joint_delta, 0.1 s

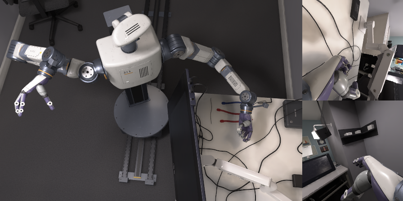R joints 67 125 1 139 79 -92 119, 284 -437 1352, 87 -15 -46, 3 -94 35, 96, tips 15 -12 123, 21 106 124, 4 106 125, -13 107 122, -28 104 102. L joints -1 46 13 94 94 -47 87, 582 406 918, 59 -79 14, -57 -29 77, 27, tips 16 -18 108, 16 -75 108, 6 -44 74, -10 -40 66, -21 -39 59. Torso joints 641. Base. Camera 808 -92 2354, -38 8 -92, 32 95 -5

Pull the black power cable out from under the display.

L499504497506498480363487t501490499i501512500m500500500r500500500l500500500 B500500500
